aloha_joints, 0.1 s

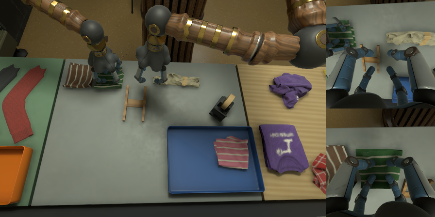R joints 83 79 -139 137 43 -68 24, 335 -330 21, 1 1 -100, 71 70 1, 52, tips 0 -35 179, 36 0 179, 0 36 179, -36 0 179. L joints 14 74 -105 122 66 -82 66, 396 -121 144, 0 -9 -100, -70 71 -6, 61, tips 0 41 179, 41 0 179, 0 -40 179, -40 0 179. Torso joints 423. Base. Camera 824 -112 800, -37 7 -93, 1 100 7
[0.242, 1.288, -1.828, 2.129, 1.161, -1.428, 1.145, 0.31, 0.000, 0.041, 0.179, 0.041, 0.000, 0.179, 0.000, -0.040, 0.179, -0.040, 0.000, 0.179, 1.445, 1.373, -2.419, 2.385, 0.758, -1.188, 0.414, 0.26, 0.000, -0.035, 0.179, 0.036, 0.000, 0.179, 0.000, 0.036, 0.179, -0.036, 0.000, 0.179, 0.423, 0.000, 0.000, 0.000]

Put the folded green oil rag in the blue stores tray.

[0.241, 1.288, -1.827, 2.130, 1.161, -1.428, 1.146, 0.31, 0.000, 0.040, 0.179, 0.041, 0.000, 0.179, 0.000, -0.040, 0.179, -0.040, 0.000, 0.178, 1.458, 1.366, -2.440, 2.401, 0.729, -1.196, 0.426, 0.27, 0.000, -0.035, 0.179, 0.036, 0.000, 0.179, 0.000, 0.036, 0.179, -0.036, 0.000, 0.179, 0.423, 0.000, 0.000, 0.000]
